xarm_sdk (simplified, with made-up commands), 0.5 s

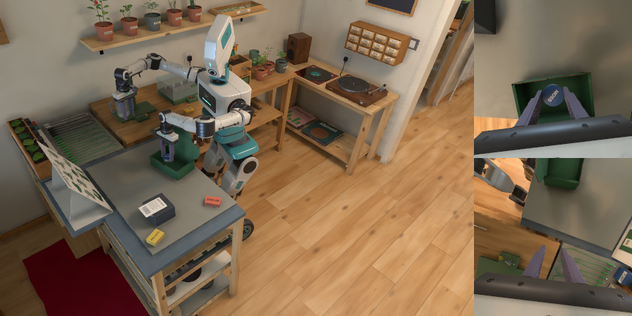R 533 -243 225, 0 0 -100, 93 38 0, 40. L 434 74 103, 8 3 -100, 38 -93 0, 52. Base. Camera 906 1493 1307, -43 -65 -63, -85 52 5
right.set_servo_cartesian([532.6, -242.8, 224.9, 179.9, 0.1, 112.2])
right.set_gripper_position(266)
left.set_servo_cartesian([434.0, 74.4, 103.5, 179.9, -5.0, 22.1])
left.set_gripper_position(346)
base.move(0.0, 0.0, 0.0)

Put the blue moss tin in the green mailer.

right.set_servo_cartesian([532.9, -242.7, 224.7, 180.0, 0.1, 112.2])
left.set_servo_cartesian([434.7, 74.7, 42.8, 179.9, -5.0, 22.6])
left.set_gripper_position(279)
base.move(-0.1, 0.0, 0.0)
